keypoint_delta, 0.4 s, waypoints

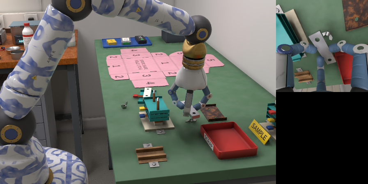R 137 462 955, -5 99 12, 77 12 -63, 26, tips 0 -21 131, 21 12 132, -16 5 130. Base. Camera 1362, -1 38 92, 100 2 0

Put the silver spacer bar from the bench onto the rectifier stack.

R437441531520507474492499486t500502499i490493494m507503497 B500500500
